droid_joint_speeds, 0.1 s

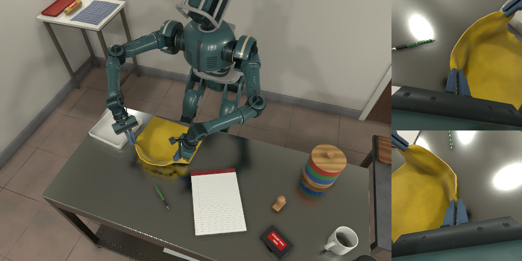R joints 95 33 -106 69 -65 50 -32, 634 -138 82, 29 46 -84, 86 -51 2, 5. L joints 78 28 -74 67 -91 66 -27, 632 95 81, 26 -46 -85, -88 -48 -1, 4. Torso joints 294. Base. Camera 1219 524 1162, -55 -30 -78, -42 91 -5

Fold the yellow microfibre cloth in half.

[0.48, 0.43, -0.14, 1.04, -0.35, 0.04, 0.57, 1.00, 0.18, 0.42, -0.03, 1.05, -0.14, 0.22, 0.54, 1.00, 0.000, 0.000, 0.000, 0.00]
